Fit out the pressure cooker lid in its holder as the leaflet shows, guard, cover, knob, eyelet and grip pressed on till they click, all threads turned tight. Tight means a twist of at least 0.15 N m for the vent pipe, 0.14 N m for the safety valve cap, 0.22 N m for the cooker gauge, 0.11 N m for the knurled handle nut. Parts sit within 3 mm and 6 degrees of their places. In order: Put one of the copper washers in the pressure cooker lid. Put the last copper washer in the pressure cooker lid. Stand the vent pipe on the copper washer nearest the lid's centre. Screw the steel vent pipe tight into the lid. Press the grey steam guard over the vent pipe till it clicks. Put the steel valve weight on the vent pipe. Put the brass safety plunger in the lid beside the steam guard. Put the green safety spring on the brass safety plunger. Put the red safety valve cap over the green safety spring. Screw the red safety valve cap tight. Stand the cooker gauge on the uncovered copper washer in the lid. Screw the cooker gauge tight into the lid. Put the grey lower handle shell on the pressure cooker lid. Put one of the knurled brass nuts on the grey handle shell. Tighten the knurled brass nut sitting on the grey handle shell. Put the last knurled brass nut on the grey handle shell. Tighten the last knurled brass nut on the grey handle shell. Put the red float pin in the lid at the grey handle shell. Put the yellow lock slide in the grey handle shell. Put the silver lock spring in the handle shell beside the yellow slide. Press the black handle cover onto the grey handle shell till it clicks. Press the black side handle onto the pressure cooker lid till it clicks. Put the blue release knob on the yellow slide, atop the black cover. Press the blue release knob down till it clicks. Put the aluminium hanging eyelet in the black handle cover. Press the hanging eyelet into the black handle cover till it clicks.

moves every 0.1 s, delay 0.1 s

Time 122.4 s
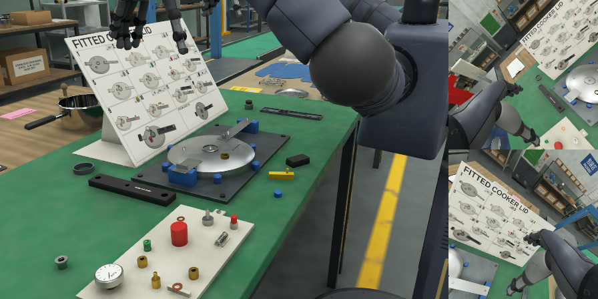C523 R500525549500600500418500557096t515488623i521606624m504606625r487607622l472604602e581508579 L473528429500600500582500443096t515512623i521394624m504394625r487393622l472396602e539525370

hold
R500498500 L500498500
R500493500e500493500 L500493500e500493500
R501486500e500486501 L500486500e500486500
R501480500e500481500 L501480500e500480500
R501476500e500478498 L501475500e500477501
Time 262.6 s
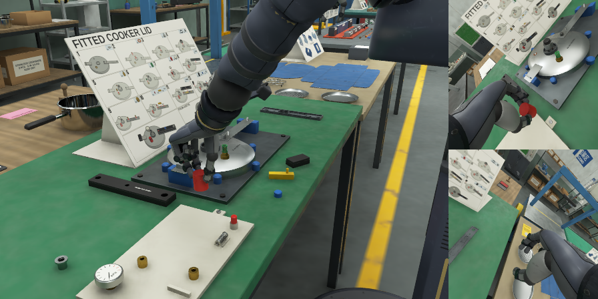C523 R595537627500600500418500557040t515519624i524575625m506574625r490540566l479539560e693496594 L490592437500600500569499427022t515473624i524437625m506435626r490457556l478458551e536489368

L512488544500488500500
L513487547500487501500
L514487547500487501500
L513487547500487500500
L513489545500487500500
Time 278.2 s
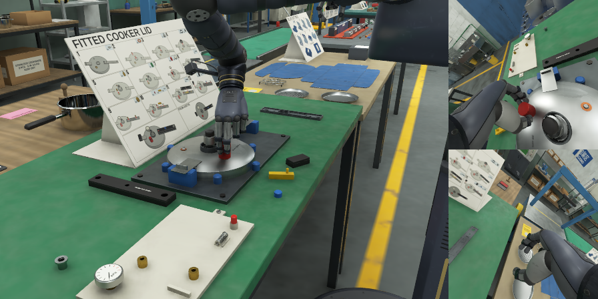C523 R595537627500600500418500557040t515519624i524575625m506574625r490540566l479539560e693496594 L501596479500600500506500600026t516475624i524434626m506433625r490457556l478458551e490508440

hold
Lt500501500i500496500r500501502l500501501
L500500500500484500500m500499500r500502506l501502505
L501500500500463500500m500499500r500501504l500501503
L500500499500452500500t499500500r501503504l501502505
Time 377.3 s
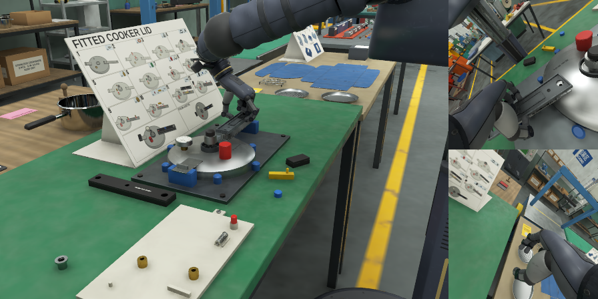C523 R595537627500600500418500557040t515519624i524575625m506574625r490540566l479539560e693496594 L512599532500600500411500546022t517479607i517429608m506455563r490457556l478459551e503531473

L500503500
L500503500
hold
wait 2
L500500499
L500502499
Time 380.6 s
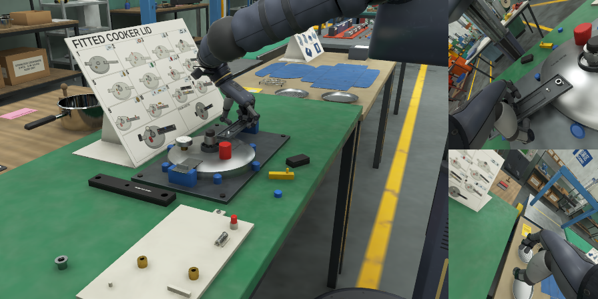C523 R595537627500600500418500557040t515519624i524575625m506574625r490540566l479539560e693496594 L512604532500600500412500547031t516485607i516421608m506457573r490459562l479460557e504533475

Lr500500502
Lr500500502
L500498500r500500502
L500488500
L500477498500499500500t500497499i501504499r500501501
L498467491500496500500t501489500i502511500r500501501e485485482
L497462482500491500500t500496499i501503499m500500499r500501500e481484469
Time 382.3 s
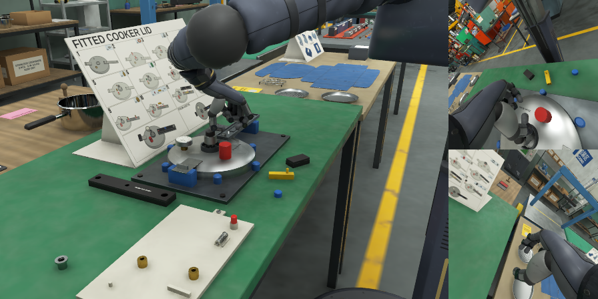C523 R595537627500600500418500557040t515519624i524575625m506574625r490540566l479539560e693496594 L505590484500600500407500464014t517474606i517434607m506457574r490459566l479461559e501522406

L491504449500474500500i500498501
L491504449500474500500
L491504449500475500500
L491504449500475500500
L491504449500474500500
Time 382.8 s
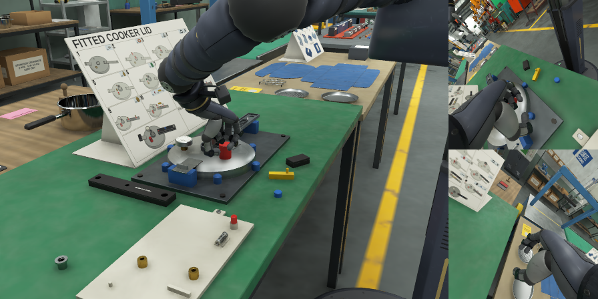C523 R595537627500600500418500557040t515519624i524575625m506574625r490540566l479539560e693496594 L500592455500600500435500424014t518473606i517432608m506457575r490460566l479461559e517507380

L491504449500474500500
L491504449500475500500e524475484
L491505449500475500500
L491504450500474500500
L491504449499474500500
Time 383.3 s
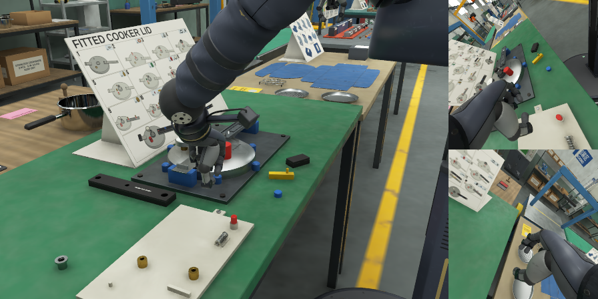C523 R595537627500600500418500557040t515519624i524575625m506574625r490540566l479539560e693496594 L496595427500600501479501402014t518473606i517432608m506457575r490460566l479461559e531491370

L490504449499475500500e525496488
L491504449500475500500e529505486
L492504450500475500500e529508487
L492505451500476500500e529512488
L493507458500479500500e523515491
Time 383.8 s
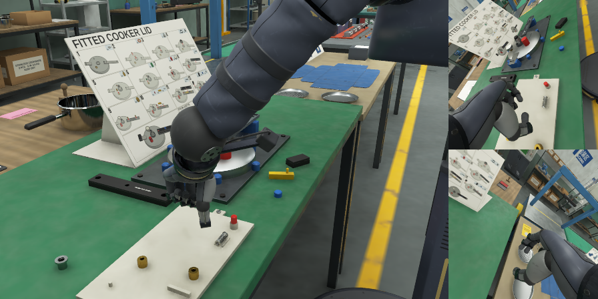C523 R595537627500600500418500557040t515519624i524575625m506574625r490540566l479539560e693497594 L491597398500600500528500404014t518473606i517432608m506457575r490460566l479461559e545490364

L494511467500483500500e517516494
L496513480499489500500e511517496
L498514491499495501500e505514498
L500509497e501508499
L500502500500500500500e500502500
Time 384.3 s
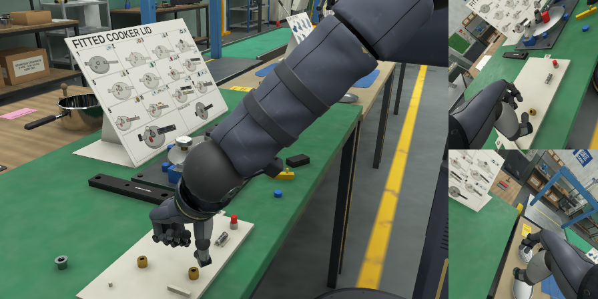C523 R595537627500600500418500557040t515519624i524575625m506574625r490540566l479539560e693497594 L489602383500600500553500415014t518473606i517432608m506457575r490460566l479461559e553499361

Le500500500
hold
L500501500
Re500500501 L500508500e501508500
L500514500e503516500
L500516500e501517501
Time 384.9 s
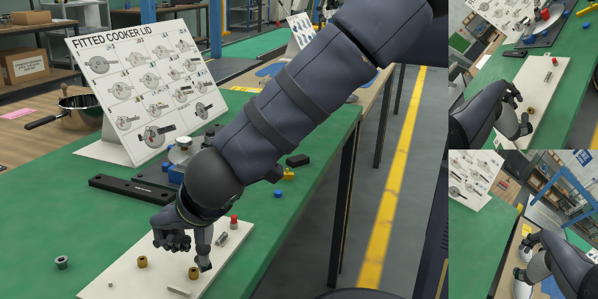C523 R595537627500600500418500557040t515519624i524575625m506574625r490540566l479539560e693497594 L489605383500600500553500415014t518473606i517432608m506457575r490460566l479461559e554501361

L500515500e502516501
L500512500e501513501
L500509500e501510501
Le502506500
hold
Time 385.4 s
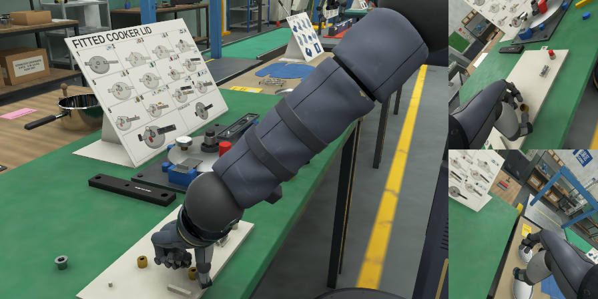C523 R595537627500600500418500557040t515519624i524575625m506574625r490540566l479539560e693497594 L489613383500600500553500415014t518473606i517432608m506457575r490460566l479461559e554509362

L501500500
Lt500496500i500504500
Lt500495500i500505500
Li500505500
Li501505500
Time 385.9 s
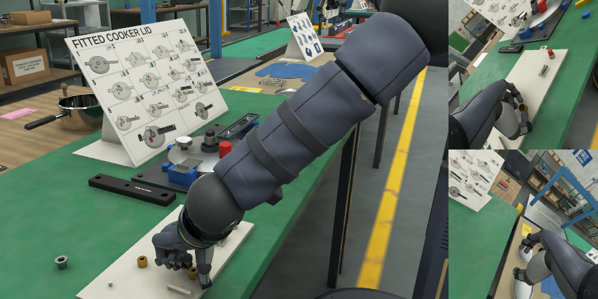C523 R595537627500600500418500557040t515519624i524575625m506574625r490540566l479539560e693497594 L489613383500600500553500415010t518470606i517435608m506457575r490460566l479461559e555510361

Li501505500
Lt500499500i501505500
Lt500498500i500505500
Lt500500499i500502499
Lt501497498i501504497m500500498r500500498l500500499
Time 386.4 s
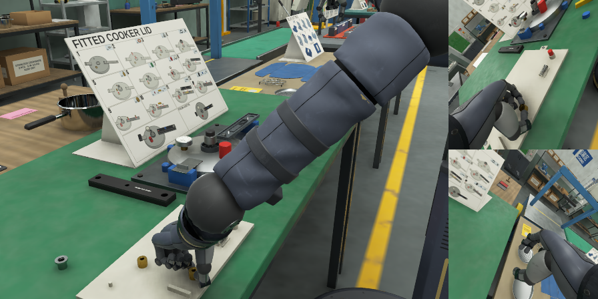C523 R595537627500600500418500557040t515519624i524575625m506574625r490540566l479539560e693497594 L489613383500600500553500415004t517468606i518441609m506457575r490460566l479461559e555510361

Lt501494497i501506496m500500497r500500497l500500497
Lt501493497i501506496m500500497l501500497
Lt500493497i501508496m500500497r500500497
Lt500493497m500500497r500500497l501499498
Li502509496m500500497l500500498
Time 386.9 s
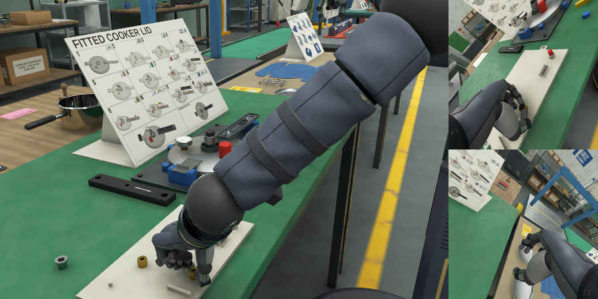C523 R595537627500600500418500557040t515519624i524575625m506574625r490540566l479539560e693497594 L489613383500600500553500415003t518467606i518441608m506457571r490460563l479461556e555510361

Lm500500497r500500497l500500498
Lm500500497l500500498
Lm500500497r500500497l500499498e505505500
Le510511500
Lm500500497r499499498l500499498e512513500
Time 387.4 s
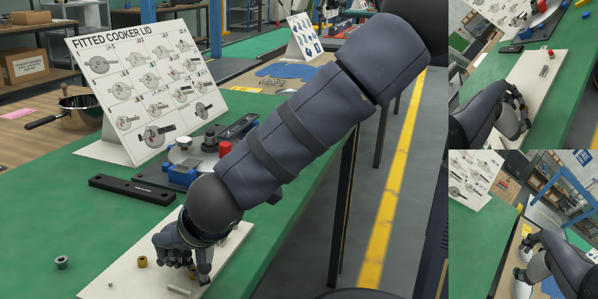C523 R595537627500600500418500557040t515519624i524575625m506574625r490540566l479539560e693497594 L489613383500600500553500415003t518467606i519441608m506457566r491460559l479460553e556510361

L500500500e512514500
L501494504e510505499
L501485511m500499499r500499499l500499499e507490497
L503482525e501484497
L505484540
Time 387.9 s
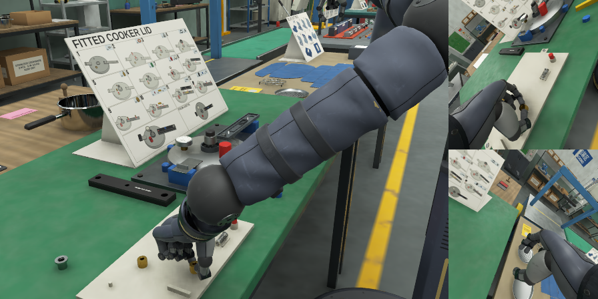C523 R595537627500600500418500557040t515519624i524575625m506574625r490540566l479539560e693497594 L489610385500600500553500415003t518467606i519441609m506456563r490459557l478459551e561513361

L506487549m500499500r500498499
L506489552
L506490552
L506490551
L506492543
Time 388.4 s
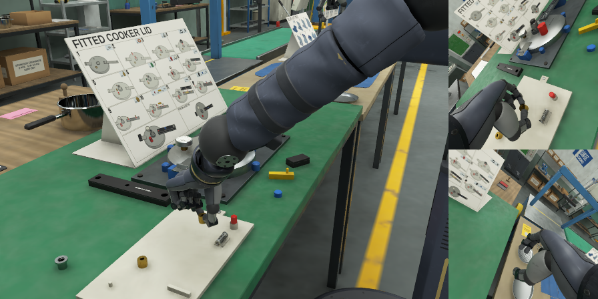C523 R595537627500600500418500557040t515519624i524575625m506574625r490540566l479539560e693497594 L491603408500600500553500415004t518467606i519441609m506455563r490457556l478458551e554502361

L505495530
L503496522e481490508
L503496520e484493508
L503496521e488498505
L504495525e493507503
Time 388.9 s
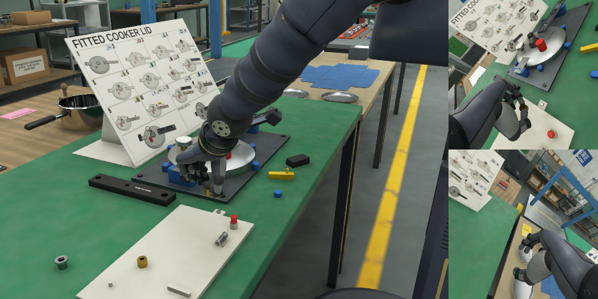C523 R595537627500600500418500557040t515519624i524575625m506574625r490540566l479539560e693497594 L494599428500600500553500415004t518467606i519441609m506455563r490457556l478458551e540493366

L504494530
L504494533
L504493538
L506492545e474509514
L506490550e464505522
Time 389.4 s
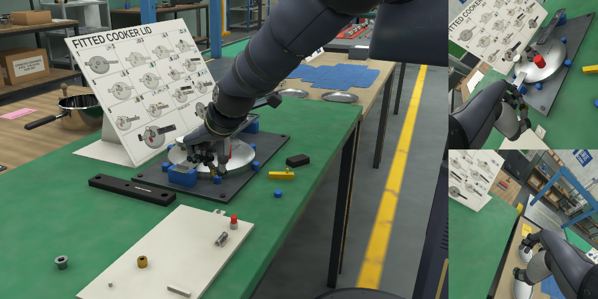C523 R595537627500600500418500557040t515519624i524575625m506574625r490540566l479539560e693497594 L496596445500600500553500415004t518467606i519441609m506455563r490457556l478458551e536500367

L506490552e461505527
L507490553e460507532
L507490553e462509536
L507490552e463509540
L508490552
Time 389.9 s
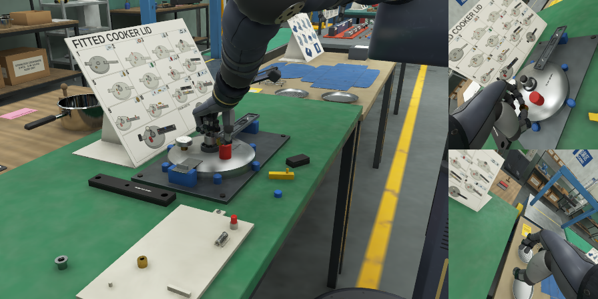C523 R595537627500600500418500557040t515519624i524575625m506574625r490540566l479539560e693497594 L498591474500600500553500415004t518467606i519441609m506455563r490457556l478458551e514504383

L506489553
L507490552
L507493551e475504553
L507499550
L506509542
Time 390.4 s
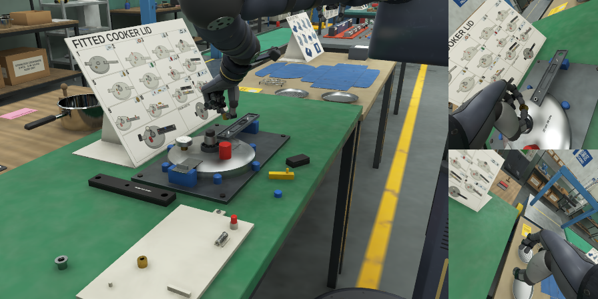C523 R595537627500600500418500557040t515519624i524575625m506574625r490540566l479539560e693497594 L502586503500600500553500416004t518467606i519441609m506455563r490457556l478458551e496507409

L504523526
L501528511
L500524502
L500515499
L500506499
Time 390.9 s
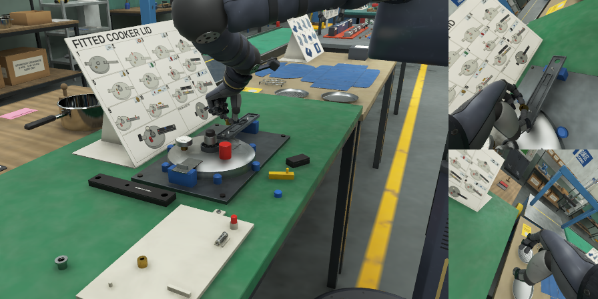C523 R595537627500600500418500557040t515519624i524575625m506574625r490540566l479539560e693497594 L503596517500600500553500416004t518467606i519441609m506455563r490457556l478458551e493516425

hold
hold
hold
L500500500
L500501500
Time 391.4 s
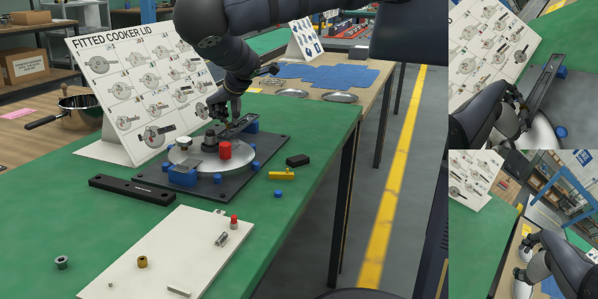C523 R595537627500600500418500557040t515519624i524575625m506574625r490540566l479539560e693497594 L503598516500600500553500415004t518467606i519441609m506455563r490457556l478458551e493517425

L500503500
L500504500
hold
hold
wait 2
L500501500
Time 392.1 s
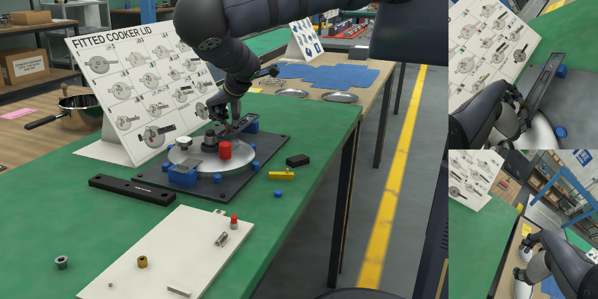C523 R595537627500600500418500557040t515519624i524575625m506574625r490540566l479539560e693497594 L503599517500600500553500415004t518467606i519441609m506455563r490457556l478458551e493518425

L500502500
L500503500
L500503499
L500503499
hold
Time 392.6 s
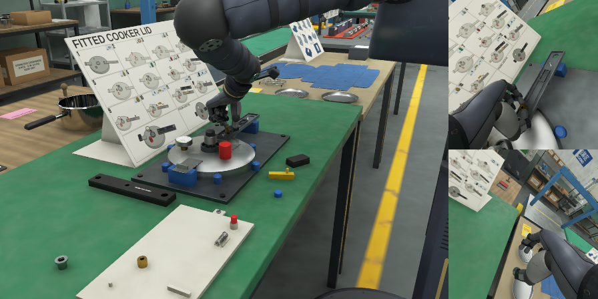C523 R595537627500600500418500557040t515519624i524575625m506574625r490540566l479539560e693497594 L503601516500600500553500415004t518467606i519441609m506455563r490457556l478458551e493518425

hold
hold
hold
Le502505497
Le506515492
Le508519489
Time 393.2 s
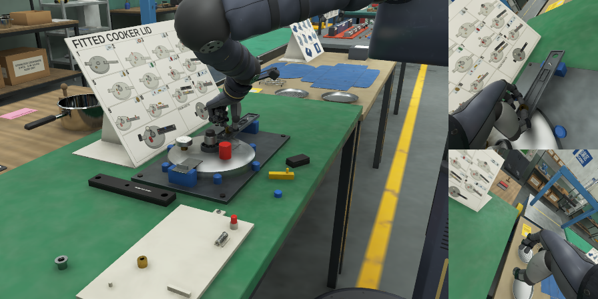C523 R595537627500600500418500557040t515519624i524575625m506574625r490540566l479539560e693497594 L503601516500600500553500415004t518467606i519442609m506455563r490457556l478458551e494520425

Le509520490
Le510520490
Le511520491
Le511519492
L500500500e509516494
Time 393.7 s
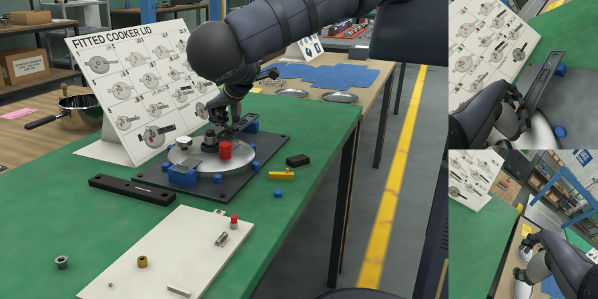C523 R595537627500600500418500557040t515519624i524575625m506574625r490540566l479539560e693497594 L503601516500600500553500415004t518467606i519442609m506455563r490457556l478458551e499531419

L500501500e505509497
L500502500500508500500
L500502500499526500500
L501502501499538499500
L501502500500536499500
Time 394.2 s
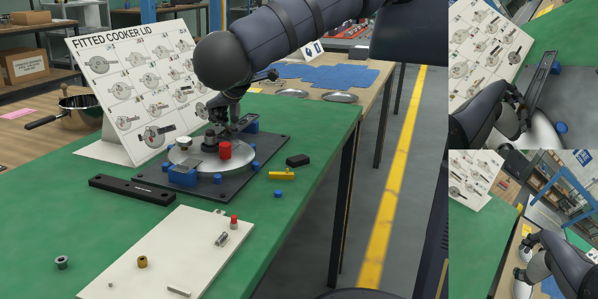C523 R595537627500600500418499557040t515519624i524575625m506574625r490540566l479539560e693497594 L503601517500600500537500407004t518467606i519442608m506455563r490457556l478458551e500532417

L501502500501531499500
L500502500500529500500
L500501500500528500500
L500502500500528500500
L500502500500529500500e496497516
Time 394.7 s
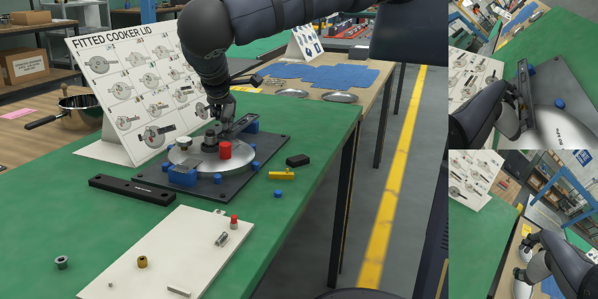C523 R595537627500600500418499557040t515519624i524575625m506574625r490540566l479539560e693497594 L504601517500600500477500403004t518467606i519441608m506455563r490457556l478458551e495520422

L500501500500531500500
L500502500499538500500
L501502500499547500500
L501502500500551499500e500508542
L501502500500551499500
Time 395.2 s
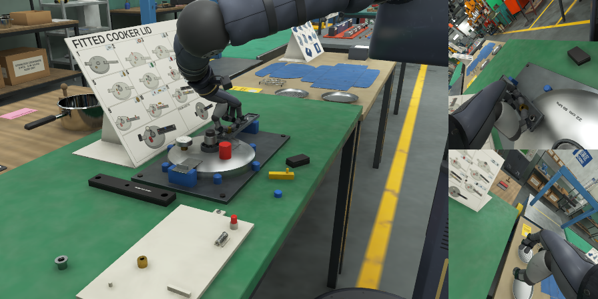C523 R595537627500600500418499557040t515519624i524575625m506574625r490540566l479539560e693497594 L504601517499600500420500440004t519467606i519442608m506455563r490457556l478458551e493523434

L501502500499552500500
L501502500499552501500e505498550
L501502499499552501500
L501502499499552501500
L501502499499552501500e509495535
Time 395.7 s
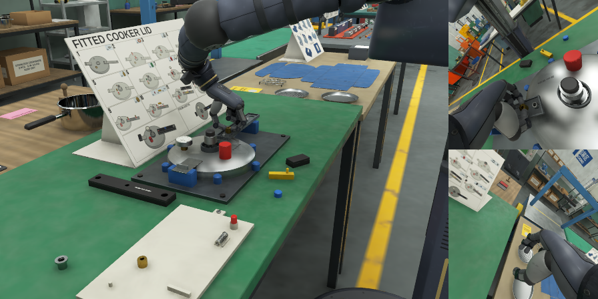C523 R595537627500600500418500557040t515519624i524575625m506574625r490540566l479539560e693497594 L504601517500600501406500533004t519467606i519442608m506455563r490457556l478458551e495523458

L500502499500552501500
L500501499499551501500e507491524
L500501499499549501500
L500501499499533501500
L500501500500514501500t500495498i501507496
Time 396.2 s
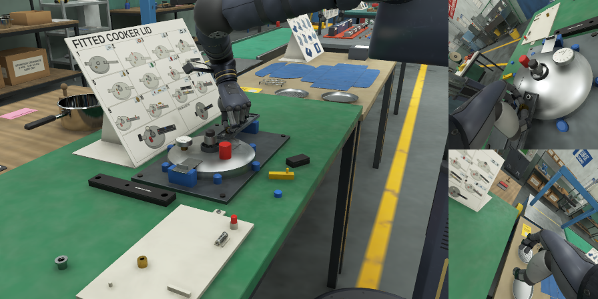C523 R595537627500600500418500557040t515519624i524575625m506574625r490540566l479539560e693497594 L505601516501600501474500596004t519467606i519441608m506455563r490457556l478458551e498519472

L500501500500505501500t500498499i500503498
Lt500501500i500499500
L500501500500501500500t500502500i500498500
L500501500500501500500t500504501i500497500
Lt500505501i500496500
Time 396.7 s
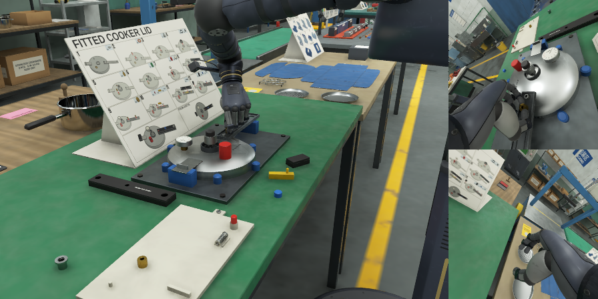C523 R595537627500600500418500557040t515519624i524575625m506574625r490540566l479539560e693497594 L505602516501600500487500599005t519468606i519440608m506455563r490457556l478458551e498519473

Lt500503500
Lt499500499i499497500m500501504r500502504l500502503
Lm500501506r500501503l500501503
L500500500500490500500t499499500m500500506r500502507l501502506
L500500501500468500500m500500506r500501504l501501503e499506495
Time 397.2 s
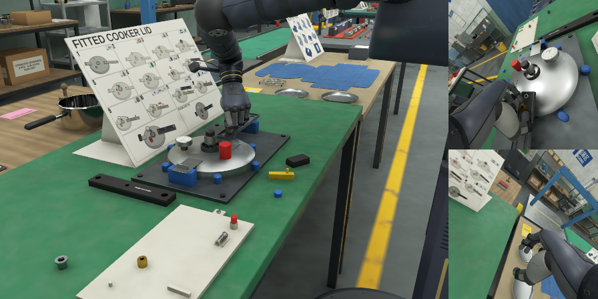C523 R595537627500600500418500557040t515519624i524575625m506574625r490540566l479539560e693497594 L505602516500600500488500599011t518471606i518435608m506456566r490458558l478459553e498519473

L499500500500452500500m500501505r500500504
L499500500500447500500m500501504r500500502l500500502
L499500500500447500500r500500502l500500503e492507473
L499500500500447499500r500500502l500500502
L499499500501447499500r500500502l500500502e491504459
